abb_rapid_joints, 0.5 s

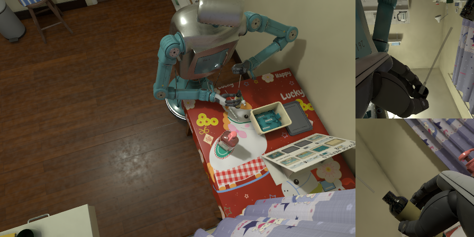R joints 26 24 -73 102 -111 -42 -159, 408 71 853, 28 95 13, 86 -30 42, 30, tips 16 23 125, 20 68 126, 5 68 125. L joints 44 67 -85 139 40 45 -135, 327 86 1020, 57 -34 75, 38 91 13, 16, tips 16 -30 125, 22 -64 126, 4 -60 125. Torso joints 209. Base. Camera 834 -537 2061, -34 17 -93, 39 92 3
T_ROB_R: MoveAbsJ [25.9,24.0,-72.7,102.3,-111.0,-42.1,-159.2], vmax, fine, tool0;
T_ROB_R: g_MoveTo 29.6;
T_ROB_R: Set_thumb [16.1,23.2,124.6];
T_ROB_R: Set_index [20.3,67.7,125.5];
T_ROB_R: Set_middle [4.6,68.1,125.0];
T_ROB_L: MoveAbsJ [43.6,67.3,-85.3,139.4,40.4,44.8,-134.6], vmax, fine, tool0;
T_ROB_L: g_MoveTo 16.4;
T_ROB_L: Set_thumb [15.7,-30.5,124.6];
T_ROB_L: Set_index [21.7,-64.1,126.0];
T_ROB_L: Set_middle [3.9,-59.7,125.1];
Set_torso [209.4];
Set_base [0.0,0.0,0.0];

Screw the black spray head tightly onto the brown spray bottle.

T_ROB_R: g_MoveTo 14.5;
T_ROB_R: Set_thumb [18.7,45.1,118.7];
T_ROB_R: Set_index [20.3,52.7,120.9];
T_ROB_R: Set_middle [4.4,63.1,123.1];
T_ROB_L: g_MoveTo 1.4;
T_ROB_L: Set_thumb [16.3,-42.4,121.4];
T_ROB_L: Set_index [21.1,-56.1,123.9];
T_ROB_L: Set_middle [4.3,-54.9,123.6];
Set_base [-0.1,-0.1,0.0];
